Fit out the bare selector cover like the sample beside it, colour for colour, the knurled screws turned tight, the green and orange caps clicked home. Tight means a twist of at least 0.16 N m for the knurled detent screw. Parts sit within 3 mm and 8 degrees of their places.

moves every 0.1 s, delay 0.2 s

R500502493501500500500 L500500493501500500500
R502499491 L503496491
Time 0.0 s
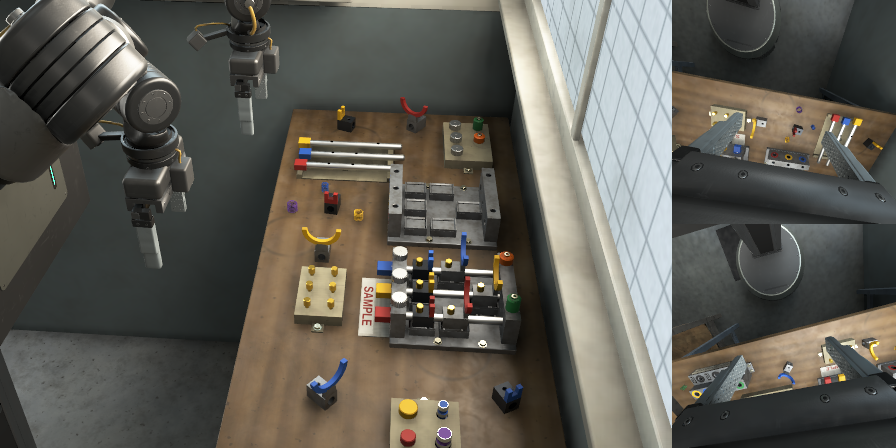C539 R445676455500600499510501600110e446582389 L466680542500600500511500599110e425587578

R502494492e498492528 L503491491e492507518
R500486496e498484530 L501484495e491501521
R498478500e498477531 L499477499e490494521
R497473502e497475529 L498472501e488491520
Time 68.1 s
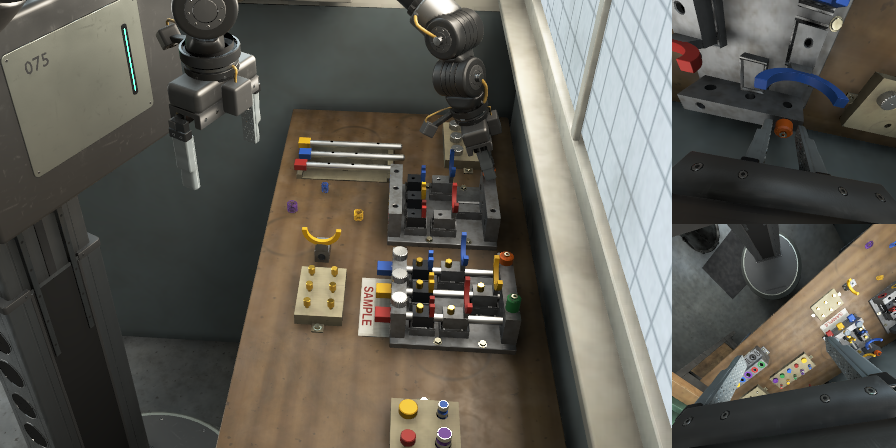C539 R467645456500600500552500585110e442552402 L577725565537593498506500600032e511628601

L497468507
L492462520
L489470534500500500503
L487484546
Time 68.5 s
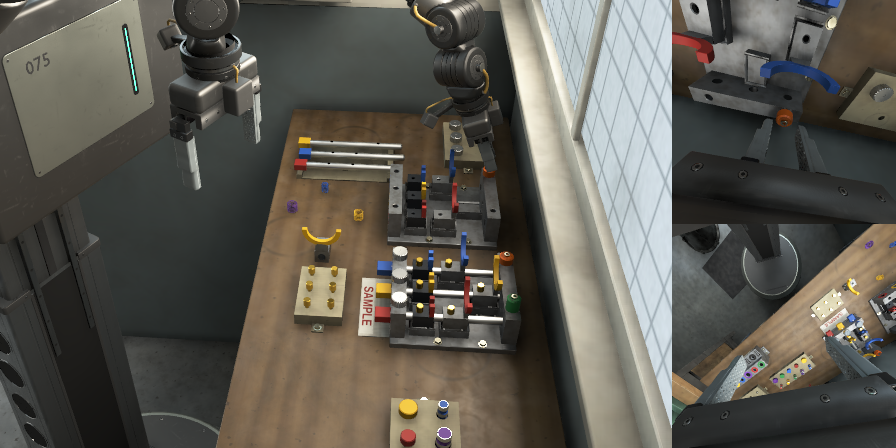C539 R467646456500600500552500585110e442552402 L576718566537593498506500600032e509625603

L490496554500500500504
L496500557
L504500557
L509500556
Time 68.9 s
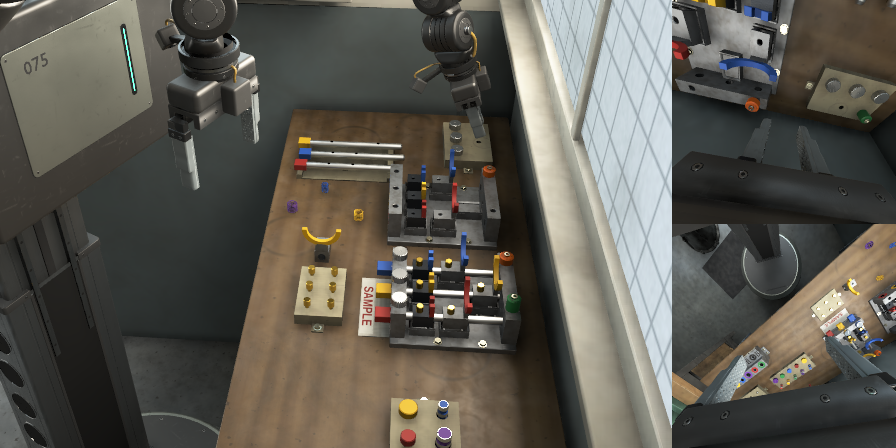C539 R466645456500600500552500585110e442552402 L571710583537593498506500600036e498619612

L512500555500500500503
L516501554
L517510550
L515525542
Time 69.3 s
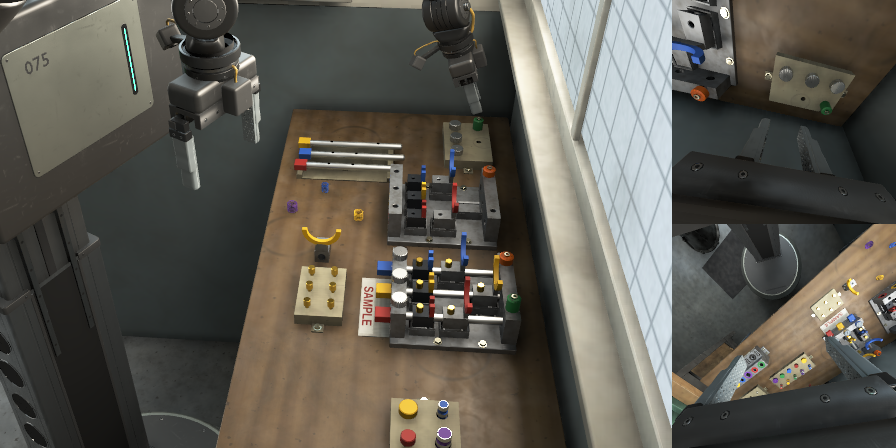C539 R467645456500600500552500585110e442552402 L573710606537593498506500600039e494617615

L511535529
L506537515
L502528505
L499514500
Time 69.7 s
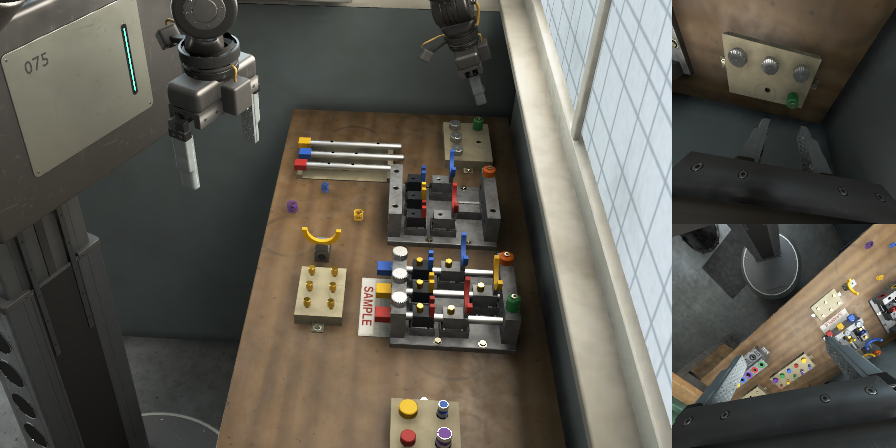C539 R467645456500600500552500585110e442552402 L579718623537593497506501600039e500622610

hold
hold
hold
L501509499501500499496
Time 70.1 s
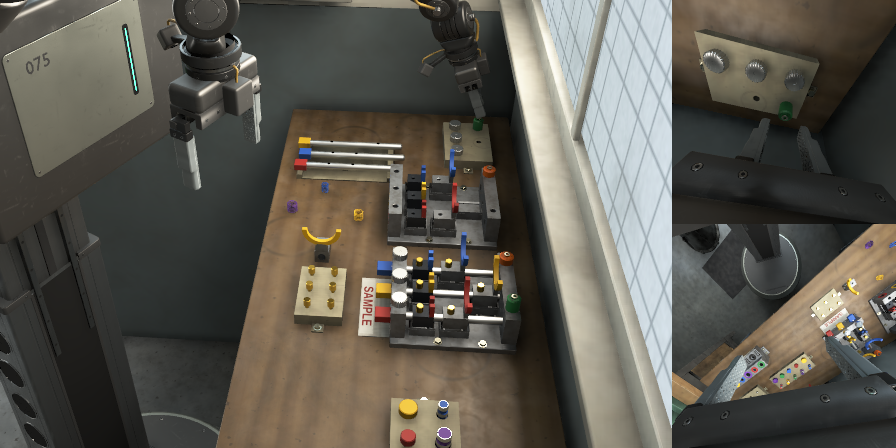C539 R467645456500600500552500585110e442552402 L580726625537593498506500600039e503627608

L501518499
L500523499
L500520500
L500516500
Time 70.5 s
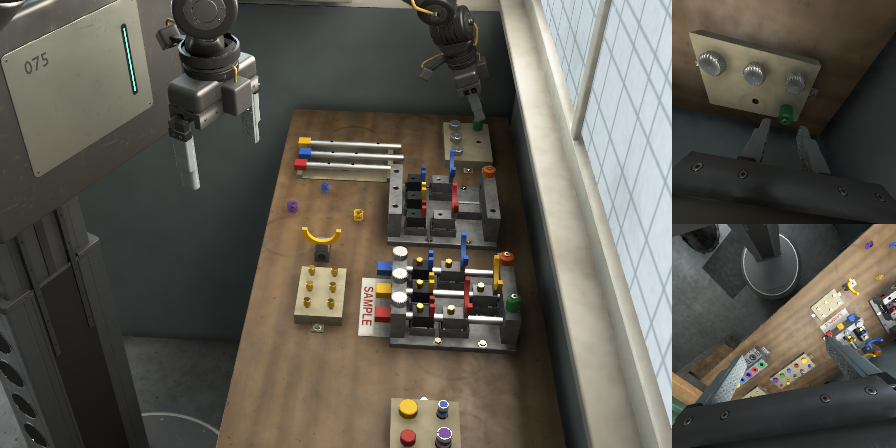C539 R467645456500600500552500585110e442552402 L579728625538593498506499600037e504628607

L499511500
hold
hold
hold
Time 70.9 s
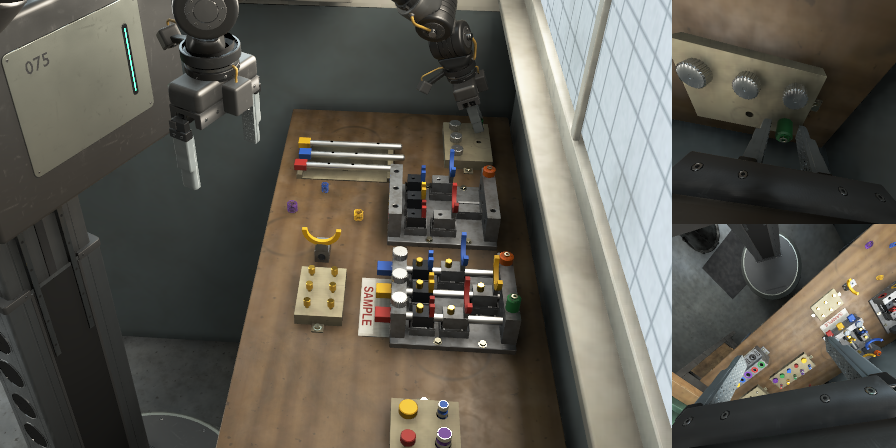C539 R467645456500600500552500585110e442552402 L580736624538593498506499600035e506634604

L500499500500500500464
hold
L500500499
hold
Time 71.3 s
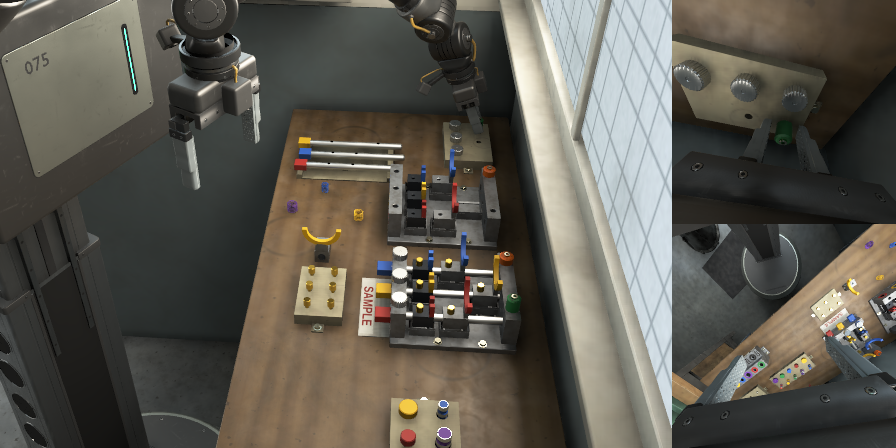C539 R467645456500600500552500585110e442552402 L580736625538593499506499600035e506634604

hold
hold
L500493500
L500480500
L499464498
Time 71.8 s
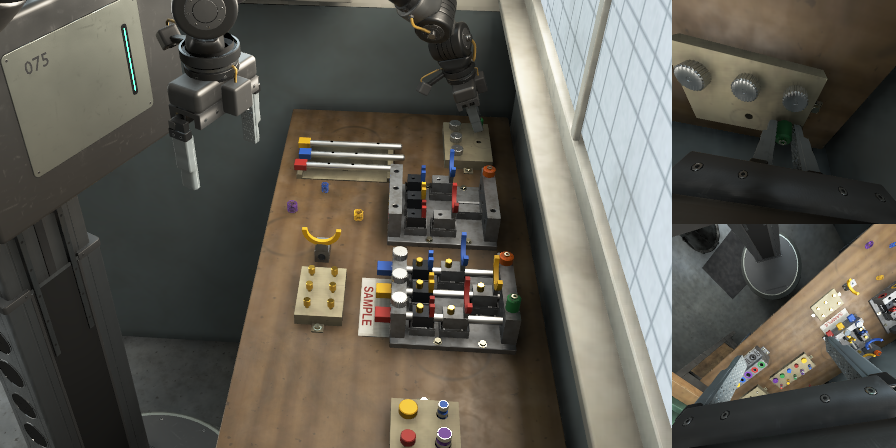C539 R467645456500600500552500585110e442552402 L580736624538593499506499600020e506634604

L498452495
L495449487
L492454475
L489466462
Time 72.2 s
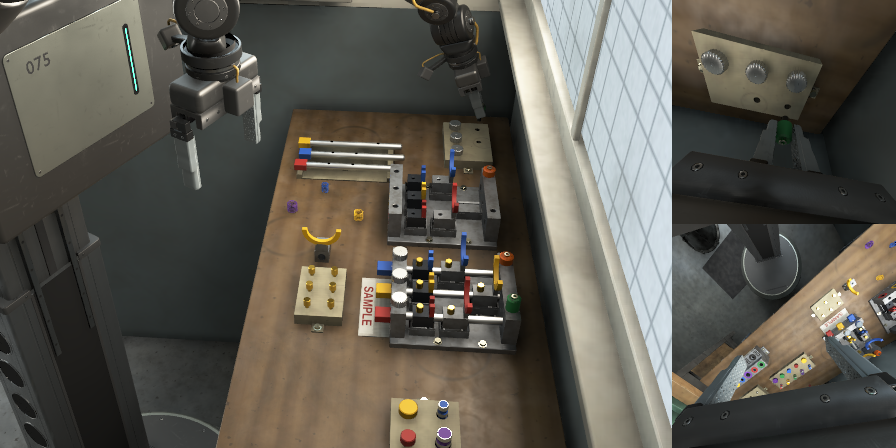C539 R467646456500600500552500585110e442552402 L580724624538593499506499600020e502625609

L486480453
Re500500501 L485492447e492497506
L485498445
L487500444
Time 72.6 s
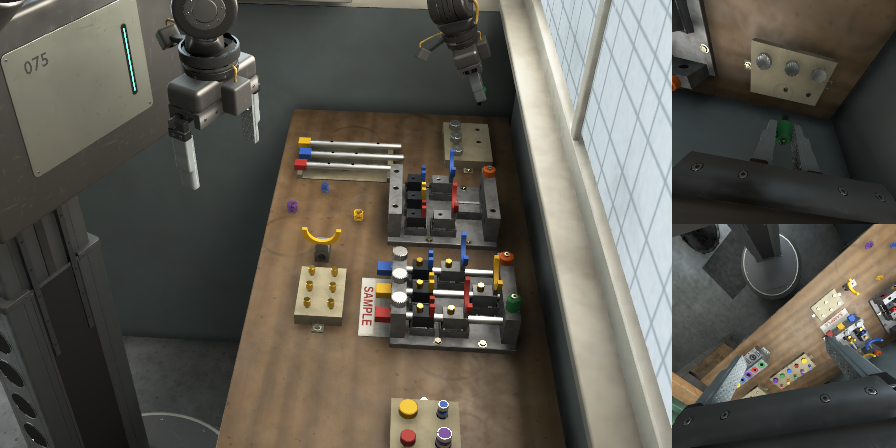C539 R466645456500600500552500585110e442552402 L576710613538592499506499600020e494617615

L488501444
L491501443
L494500443
L497500444
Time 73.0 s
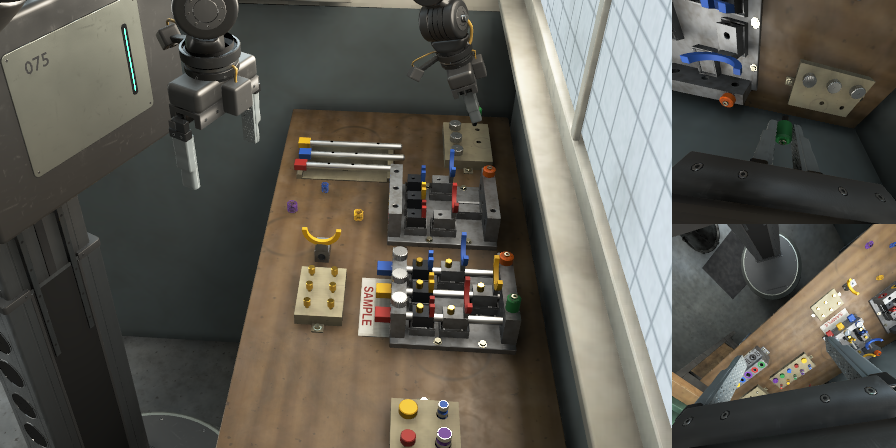C539 R467645456500600500552500585110e442552402 L571709588538592499506499600020e495618614

L499500443
L502500444
L505500443
L508504444e532512464
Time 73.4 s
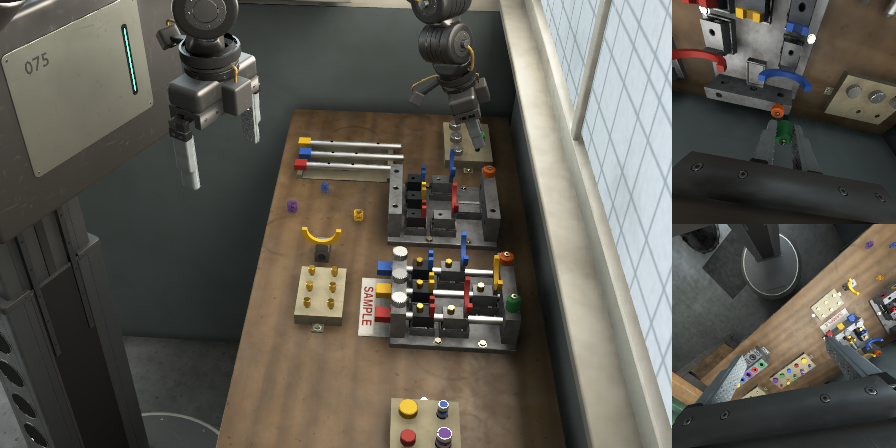C539 R467645456500600500552500585110e442552402 L570710568538593499506499600020e504621607

L509512447e531512461
L508520460
L504527476
L501524491
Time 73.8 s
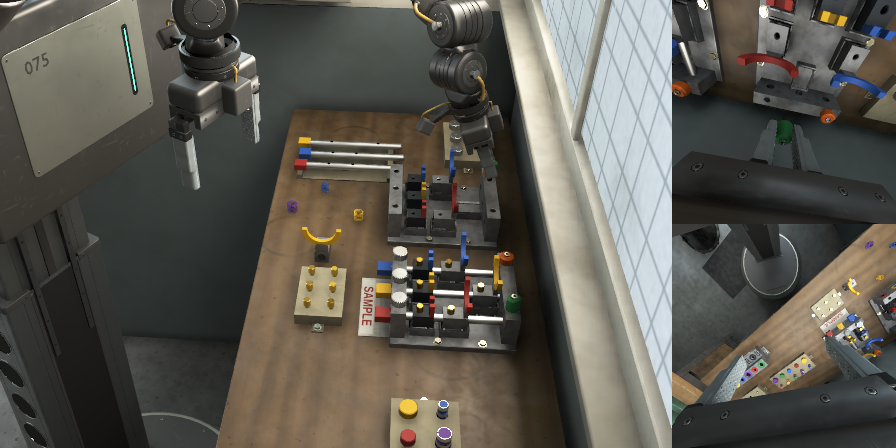C539 R467646456500600500552500585110e441552402 L574712543538593498506499600020e517626593

L499513498
L499503501
hold
hold
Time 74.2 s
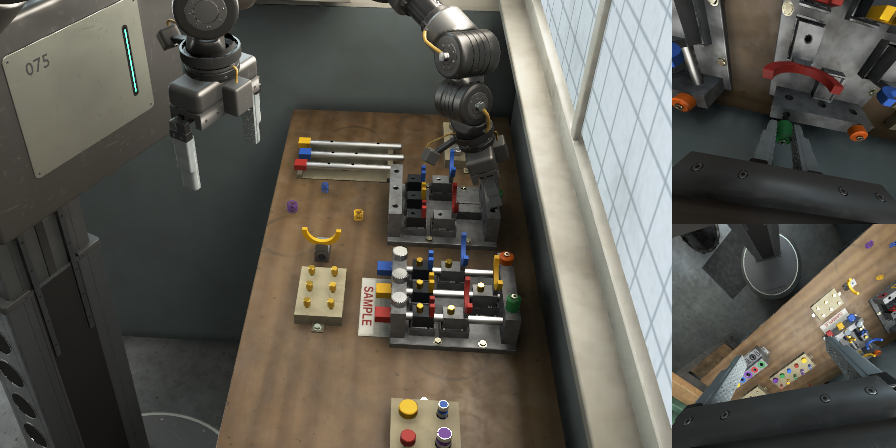C539 R467645456500600500552500585110e441552402 L575720537538593499506499600020e521631587

L500503499
L500508500499500501500
L499511501
L499510501
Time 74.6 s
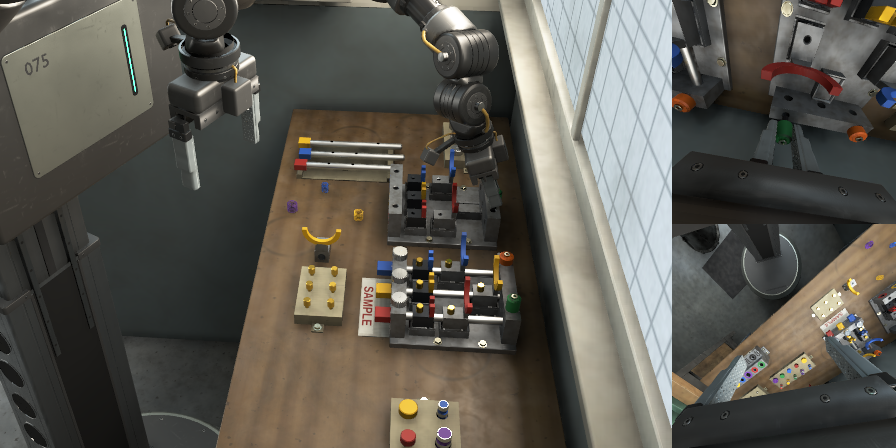C539 R467645456500600500552500585110e441552402 L575721537538593498506499600020e521631587

L500510500
L500510500
L499511500
L499515500
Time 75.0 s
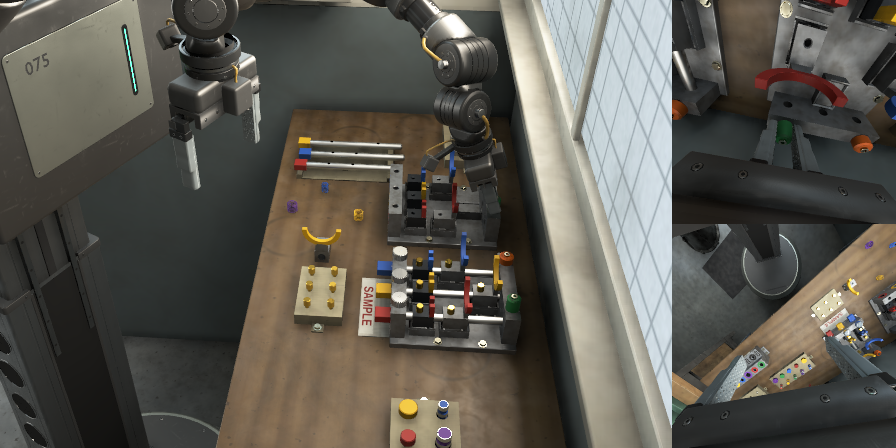C539 R467645456500600500552500585110e441552402 L575725537537593497506501600020e521633587

hold
hold
hold
L500510500
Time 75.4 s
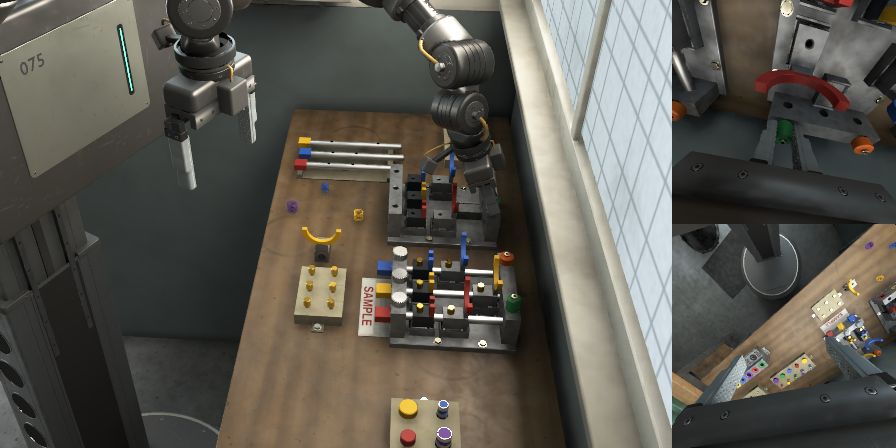C539 R465645456501600500552499585110e442552402 L575725537539592498505500600020e521634587

L500506500
L500502500
L500498500
L500497500
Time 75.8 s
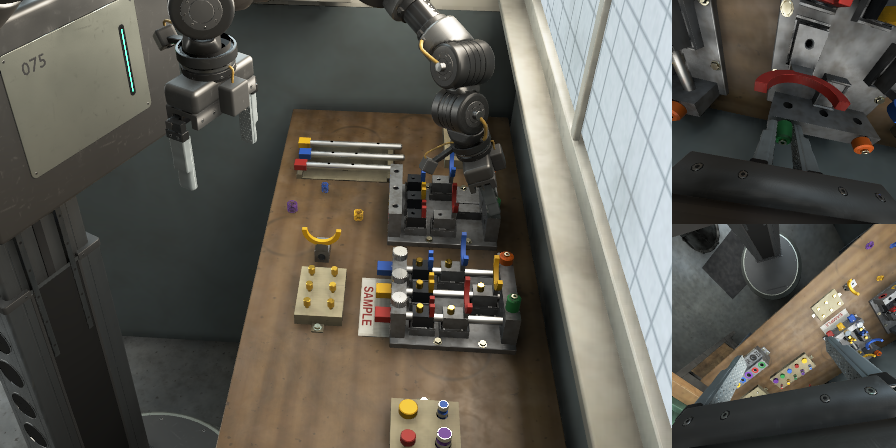C539 R466646456501600500552500585110e441552402 L575725537539592498505500600020e521634587

hold
hold
L500497500500500500512
hold
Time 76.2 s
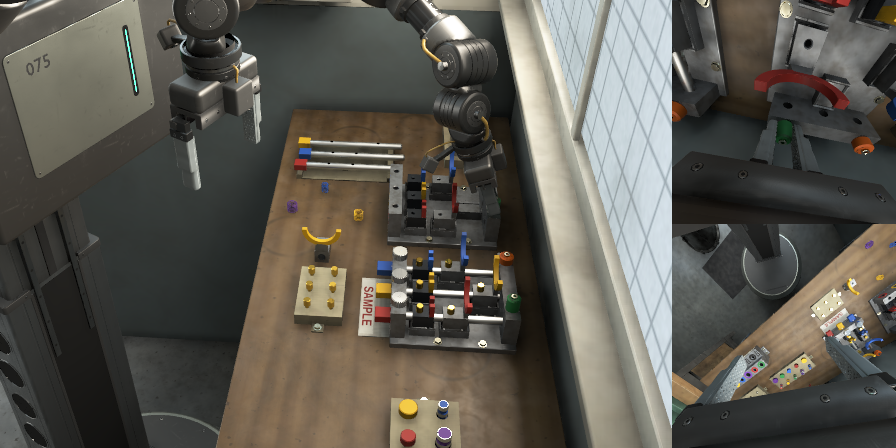C539 R467645456500600500552500585110e441552402 L575725537537593498506500600020e521633587

hold
hold
L499498499
L499486499
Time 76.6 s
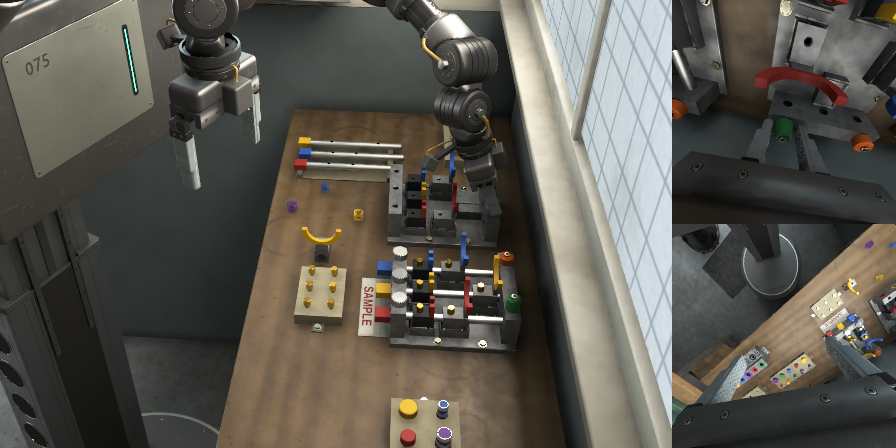C539 R467645456500600500552500585110e441552402 L575724537538593497506500600032e521633587

L496474499501502501503
L479473497504511503500
L458482495507522506500
L444493493508531508500e496489507
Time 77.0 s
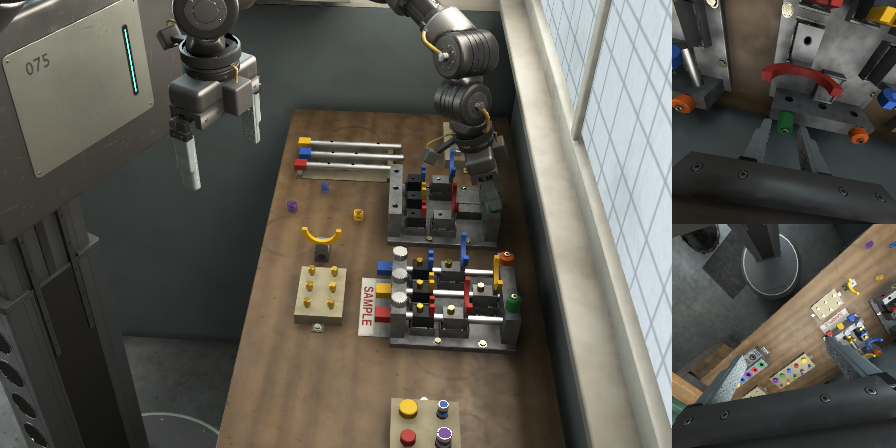C539 R467646456500600500552500585110e441552402 L574719537537593497507500600035e521631588

L439500492508534509505e496494508
L437504491507536509500e497498504
L436505492506536509503
L437505492505536508500
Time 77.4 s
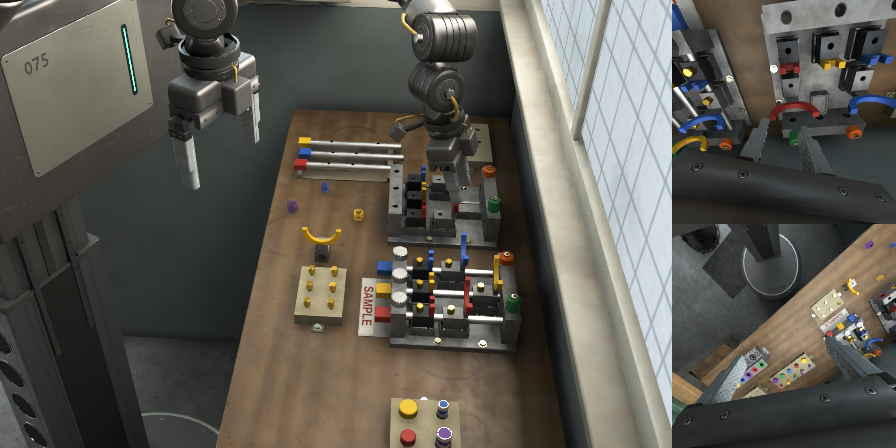C539 R467645456500600500552500585110e441552402 L555715534527596495543493590040e519627591

L436504492503537508503
L436504492502537508500
L436504491500537508500
L437505491499536508500
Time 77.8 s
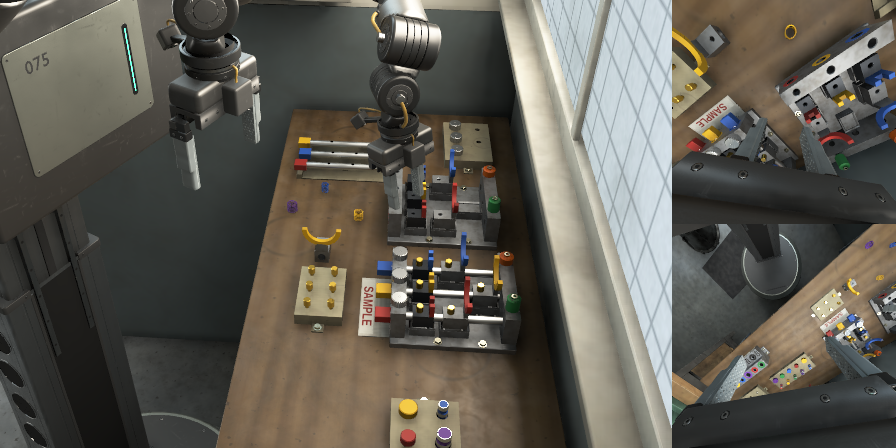C539 R467646456500600500552500585110e442552402 L530716530513599492582494557046e518628592

L439506492498535507503
L451511494498528505500
L465514495498520504500
L481511497499511503500
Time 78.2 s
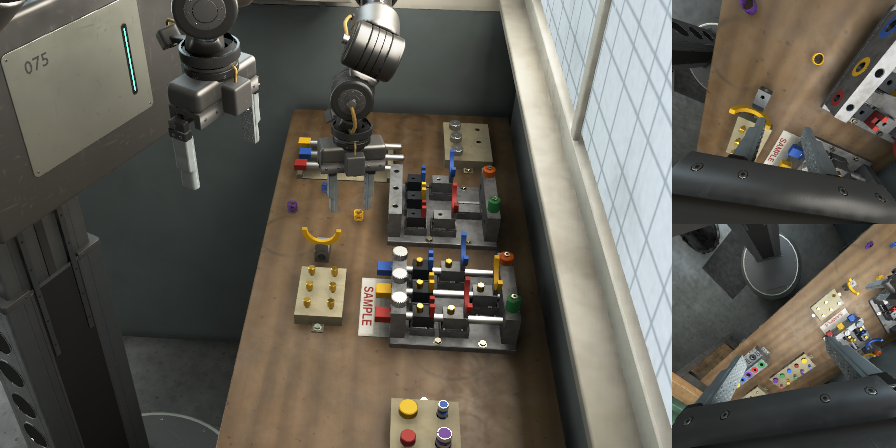C539 R467645456500600500552500585110e442552402 L508718526500599489599502517049e519632590

L493505499499504501500
hold
hold
hold
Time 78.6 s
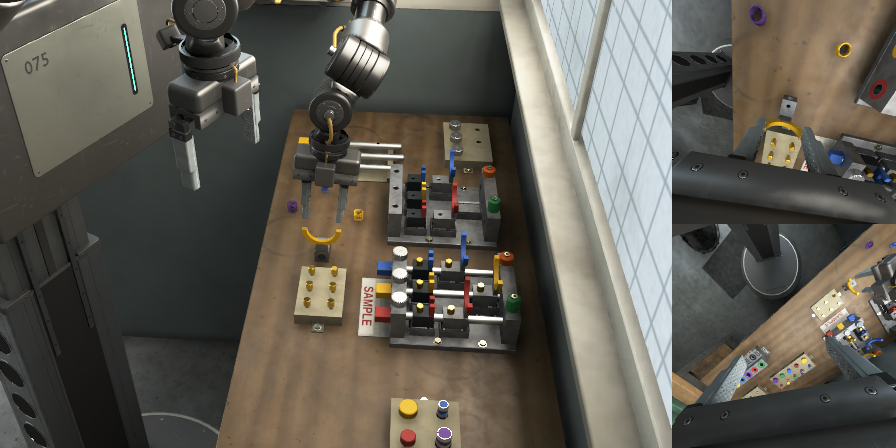C539 R467645456500600500552500585110e442552402 L496722524492599487599507491049e520636588

L501510501500500501492e499501500
L501520502500501501500
L501527502
L500528501
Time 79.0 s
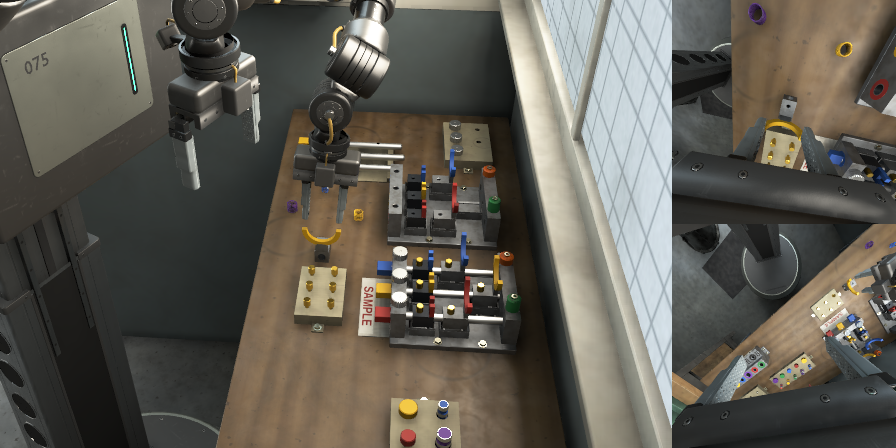C539 R467645456500600500552500585110e442552402 L496723524492599487599507492049e519636588

L499528500
L499525500
L499518500
L500512500
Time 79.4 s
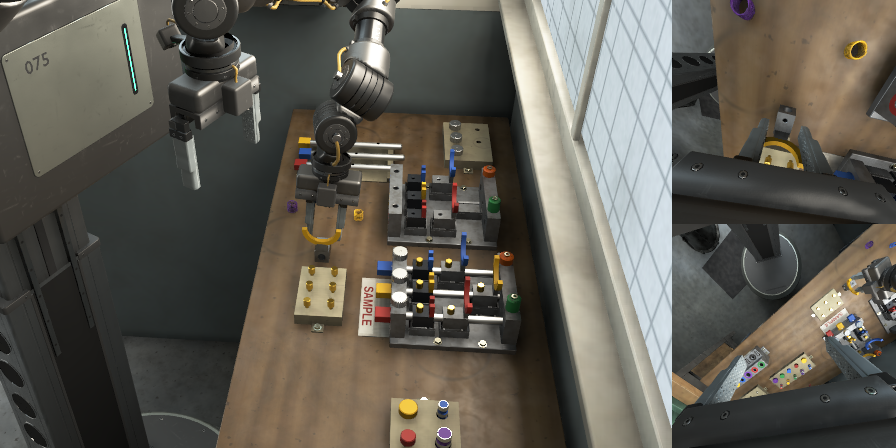C539 R467645456500600500552500585110e442552402 L496733525491599487599508491041e518641588

L500506500
L500502500500500500460
L500500499500500500460
L499500499500500500460
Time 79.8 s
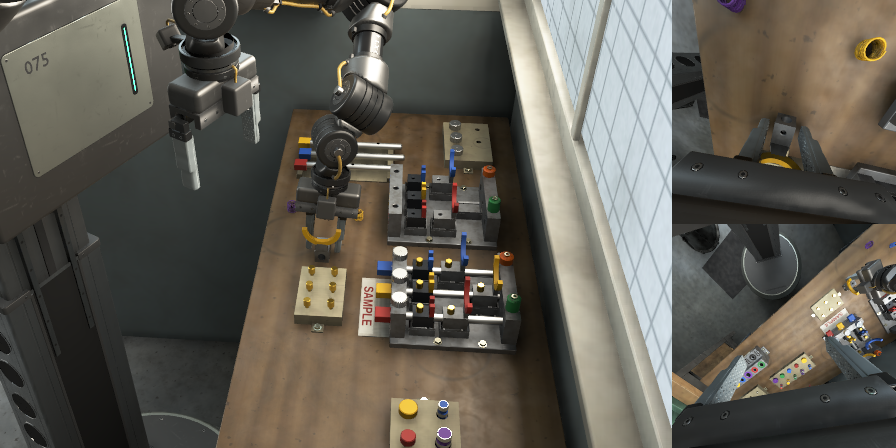C539 R467645456500600500552500585110e442552402 L496740525491599487599507491041e517644588

L500500499500500500472
L499497500
L500485500
L500470500
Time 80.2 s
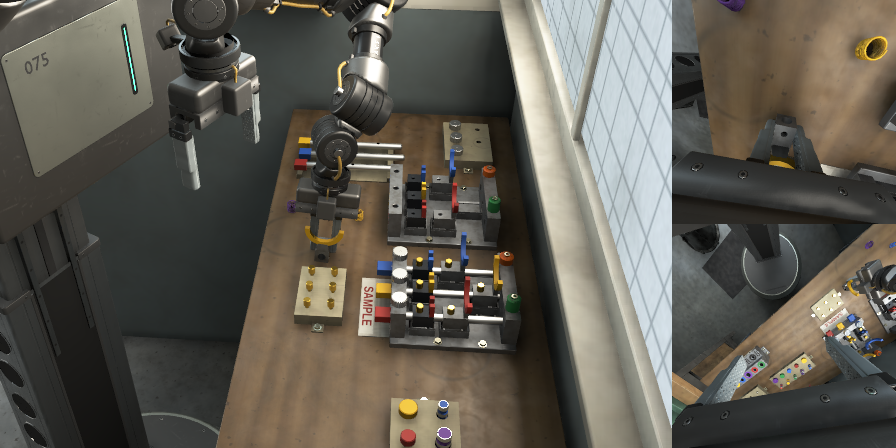C539 R467645456500600500552500585110e442552402 L496741525491599487599507491025e517644587

L503455500500499500500
L507447502501496500500
L518449506502488500500
L532456511504479499500
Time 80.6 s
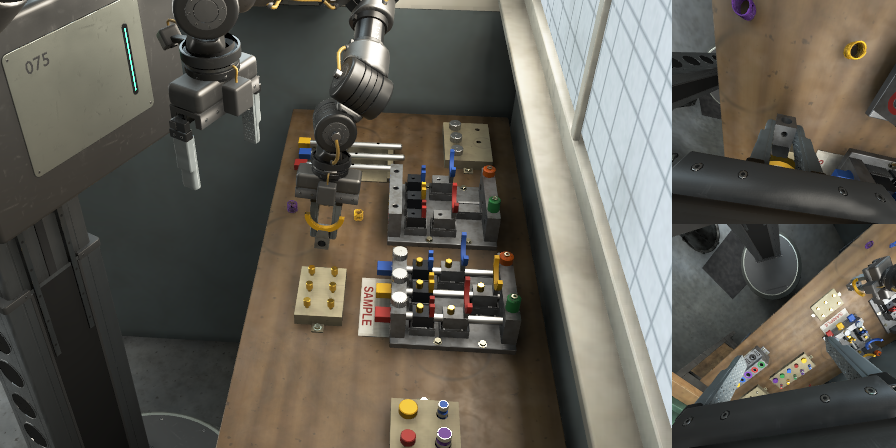C539 R467646456500600500552500585110e442552402 L497730525492599487599507491025e518639589

L545471516505470499500
L554485519505465499500
L557495520504462498500
L558499520503462497500e495489508
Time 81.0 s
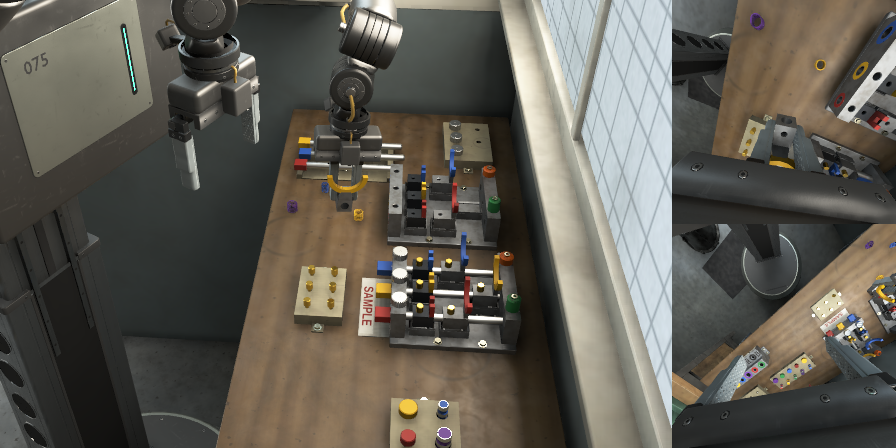C539 R467645456500600500552500585110e442552402 L508713529495599489598506518025e517628594

L558500521503462497500e497493505
L558499520502462497500e499496502
L557500520501461496500e501499499
L558500520501461495500
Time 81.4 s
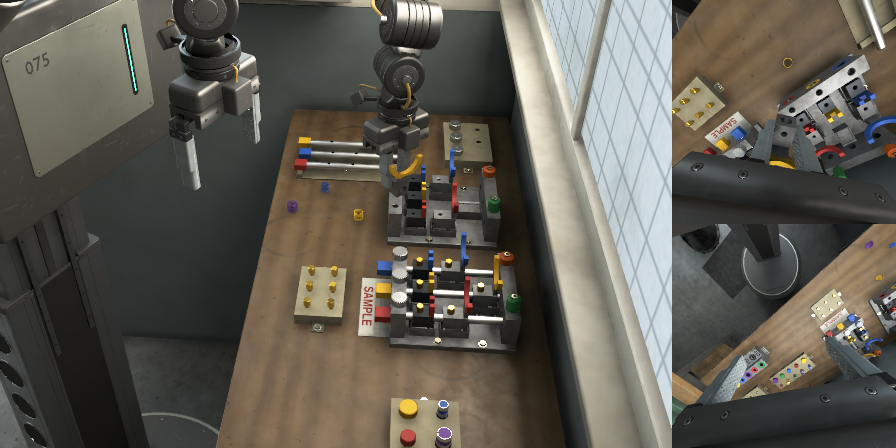C539 R467646456500600500552500585110e441552402 L528712537501600493580503560025e514624598

L558500520500462495500
L555503519500464495500
L539521514500474496500
L522540508500485497500
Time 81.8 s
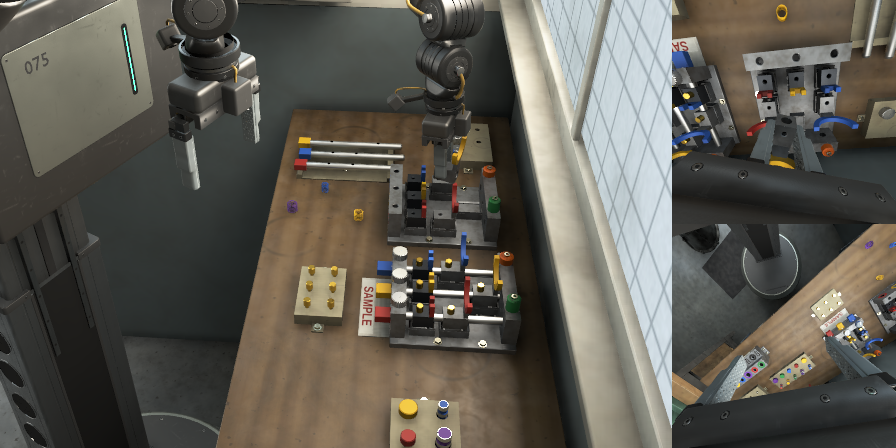C539 R467645456500600500552500585110e442552402 L554711547509600497531500595025e515624596

L508546503500494498500
L502539501
L499523500
hold
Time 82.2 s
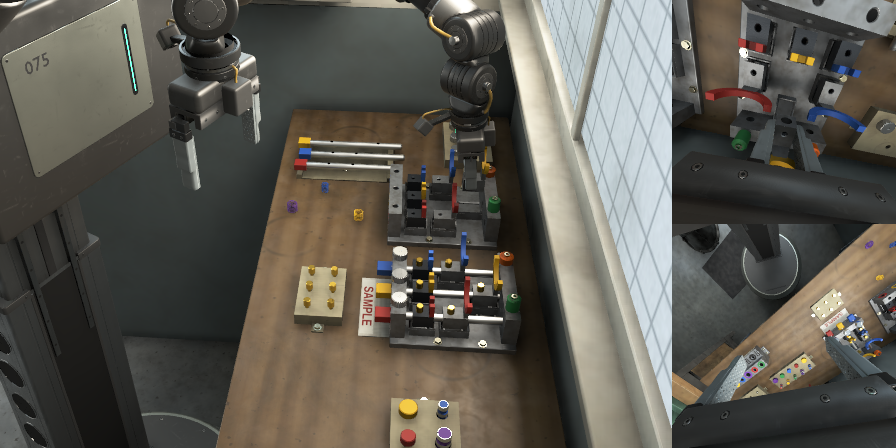C539 R467646456500600500552500585110e441552402 L565724552513599500505500600025e518629592

hold
hold
hold
L499505499
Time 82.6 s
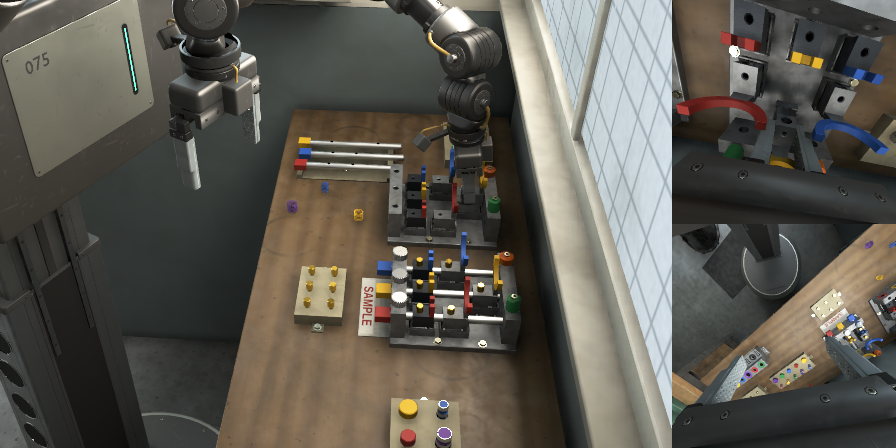C539 R467645456500600500552500585110e442552402 L565730552514599500505500600025e519632591

L499511499500501500500
L499512500
L499508500
L499504500
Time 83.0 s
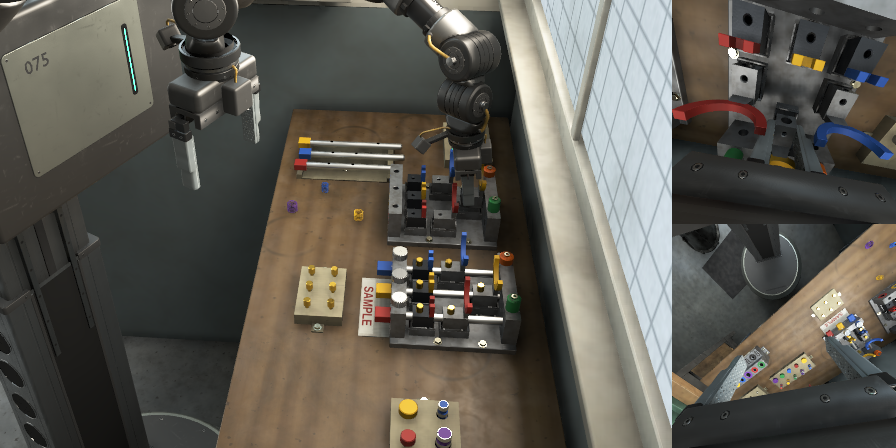C539 R467645456500600500552500585110e442552402 L565732552514599500506500600025e519633590

hold
hold
hold
L500500499500500500513
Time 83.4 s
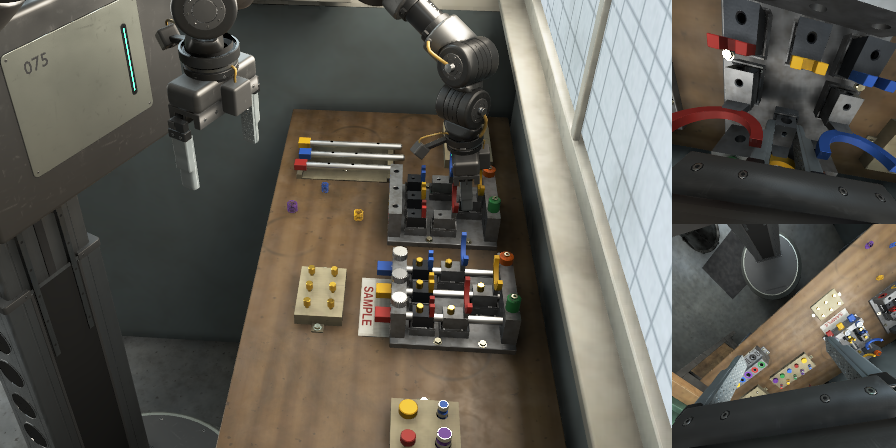C539 R466645456500600500552500585110e442552402 L565734552514599500506500600025e519634590

hold
hold
L500500500
L500493500e501493501
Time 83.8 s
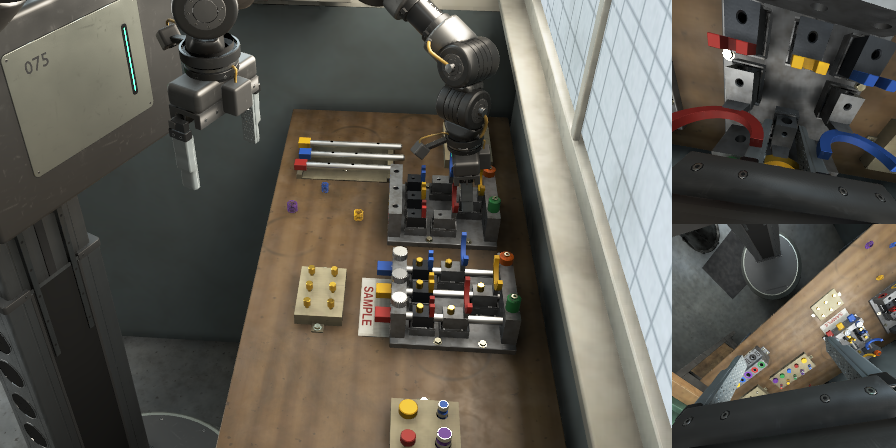C539 R467645456500600500552500585110e442552402 L565734552514599500506500600038e519634589

L500480500
L499465500
L496453501
L487452502501500501500
